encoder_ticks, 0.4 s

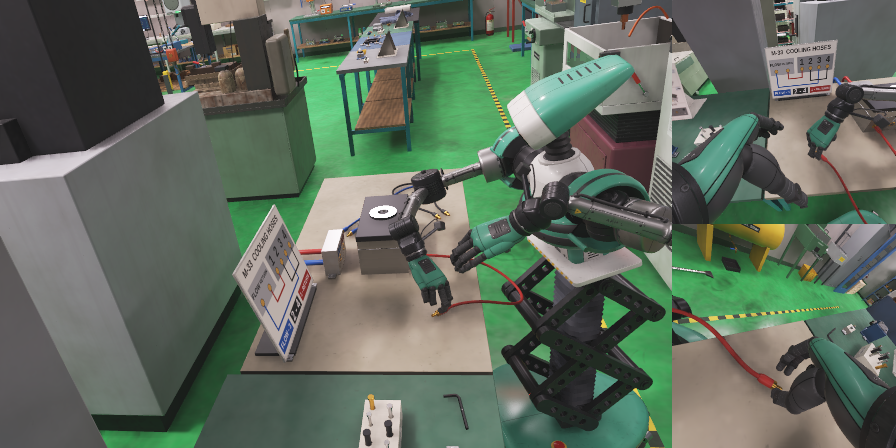R joints 83 16 -78 86 101 -70 -44, 435 107 42, -3 -1 -100, -32 95 0, 26, tips 15 26 124, 24 67 125, 6 68 125, -9 41 66, -21 39 60. L joints 83 109 -46 135 119 -60 39, 370 250 266, -1 -51 -86, -100 4 -1, 96, tips 15 12 123, 21 -106 124, 4 -106 125, -13 -107 122, -28 -104 102. Torso joints 215. Base. Camera 733 1192 880, -5 -89 -45, -98 13 -14
2998,2233,1163,3026,3193,1251,1544,26,15,26,124,24,67,125,6,68,125,-9,41,66,-21,39,60,2996,3290,1527,3580,3403,1368,2487,96,15,12,123,21,-106,124,4,-106,125,-13,-107,122,-28,-104,102,215,0,0,2048

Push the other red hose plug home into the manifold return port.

2998,2257,1145,3071,3186,1280,1554,28,15,26,124,24,68,125,6,68,125,-9,41,66,-21,39,60,2996,3290,1527,3580,3403,1369,2488,96,15,12,123,21,-106,124,4,-106,125,-13,-107,122,-28,-104,102,215,0,0,2048
